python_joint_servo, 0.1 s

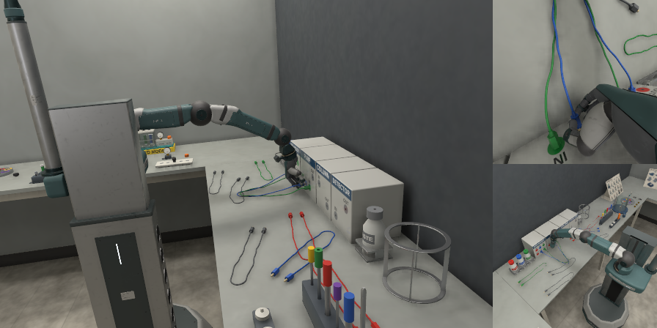R joints 86 80 39 43 -111, 73 -740 35, -53 -49 -69, 74 14 -66, 2, tips 19 34 105, 18 58 107, 7 45 62. Torso joints 690. Base. Camera -1254 -328 588, 95 -12 -30, -15 -98 -8
arm.servo_j([1.504, 1.394, 0.678, 0.758, -1.946])
arm.gripper.move(0.002)
arm.move_thumb(0.019, 0.034, 0.105)
arm.move_index(0.018, 0.058, 0.107)
arm.move_middle(0.007, 0.045, 0.062)
torso.move(0.690)
base.move(0.000, 0.000, 0.000)

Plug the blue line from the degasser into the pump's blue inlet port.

arm.servo_j([1.504, 1.399, 0.668, 0.762, -1.947])
arm.gripper.move(0.000)
arm.move_thumb(0.020, 0.051, 0.096)
arm.move_index(0.022, 0.042, 0.096)
